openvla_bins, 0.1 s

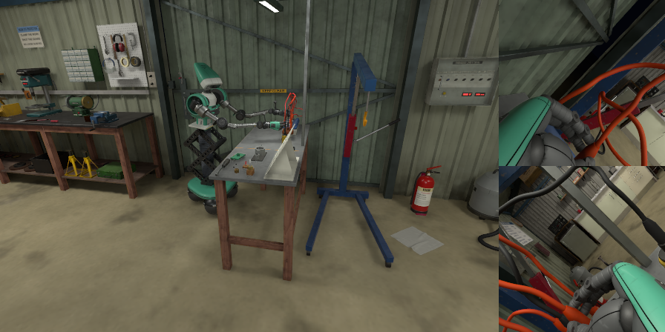R 310 -383 2388, 79 -20 57, 61 29 -74, 10, tips 15 31 124, 24 56 126, 7 56 125, -10 43 56, -22 42 51. L 425 -520 2687, 60 45 -66, -79 27 -55, 9, tips 12 -30 124, 24 -54 125, 7 -54 126, -10 -43 55, -22 -42 51. Base. Camera 1574, -4 -92 -39

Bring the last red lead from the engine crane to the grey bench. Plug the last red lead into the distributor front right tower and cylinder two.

128 129 128 128 128 128 0 128 128 128 128 128 128 128 128 128 128 128 128 128 128 128 128 128 128 128 125 127 0 128 128 128 128 128 128 128 128 128 128 128 128 128 128 128 128 128 128
